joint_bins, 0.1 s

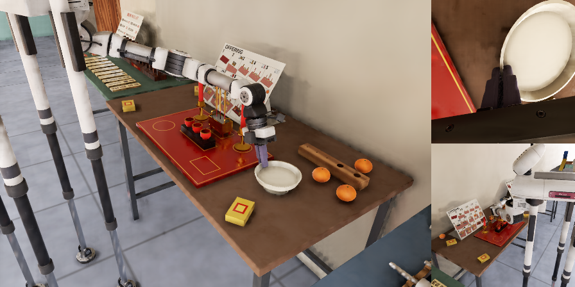R joints 46 73 81 58 106 68 -83, 382 -704 53, -12 -34 -93, -30 -88 36, 3. Torso joints 682. Base. Camera -406 -1113 631, 69 53 -50, 61 -79 1

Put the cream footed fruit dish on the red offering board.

127 129 128 130 128 129 127 0 128 128 128 128
